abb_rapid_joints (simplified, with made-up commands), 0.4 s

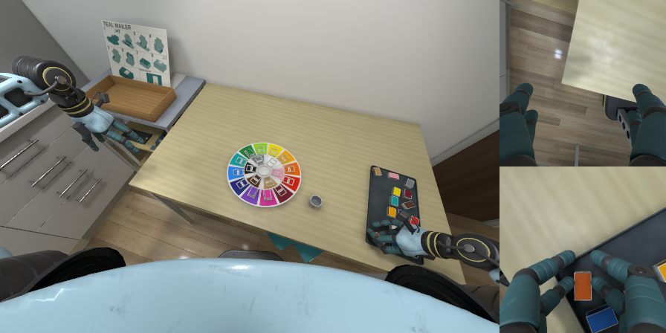R joints 87 127 -128 125 -91 38 -141, 243 -411 29, 32 28 -91, 65 -76 0, 16, tips 19 -16 131, 19 16 131, -19 18 131, -19 -18 131. L joints 107 81 -108 98 -88 88 -73, 439 443 195, 0 0 -100, 0 -100 0, 112, tips 19 66 131, 19 -66 131, -19 -66 131, -19 66 131. Torso joints 679. Base. Camera 120 4 612, 52 3 -85, 5 -100 0
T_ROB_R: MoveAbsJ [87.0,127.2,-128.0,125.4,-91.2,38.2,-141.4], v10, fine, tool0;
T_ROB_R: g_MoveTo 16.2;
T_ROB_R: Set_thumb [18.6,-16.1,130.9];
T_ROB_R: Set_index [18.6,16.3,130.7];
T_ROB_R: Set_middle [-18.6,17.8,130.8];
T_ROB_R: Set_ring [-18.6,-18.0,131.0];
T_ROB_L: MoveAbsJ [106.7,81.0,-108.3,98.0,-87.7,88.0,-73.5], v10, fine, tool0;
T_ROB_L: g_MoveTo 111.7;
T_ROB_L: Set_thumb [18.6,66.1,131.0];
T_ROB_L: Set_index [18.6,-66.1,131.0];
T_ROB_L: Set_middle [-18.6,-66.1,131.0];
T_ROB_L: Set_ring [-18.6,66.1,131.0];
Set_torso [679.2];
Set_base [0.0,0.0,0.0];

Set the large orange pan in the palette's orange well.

T_ROB_R: MoveAbsJ [86.5,128.2,-126.3,126.4,-90.8,39.5,-141.4], v20, fine, tool0;
T_ROB_R: g_MoveTo 17.7;
T_ROB_R: Set_thumb [18.6,-16.5,131.4];
T_ROB_R: Set_index [18.6,16.5,131.2];
T_ROB_R: Set_middle [-18.6,16.5,131.0];
T_ROB_R: Set_ring [-18.6,-16.9,131.2];
Set_base [0.0,-0.1,0.0];
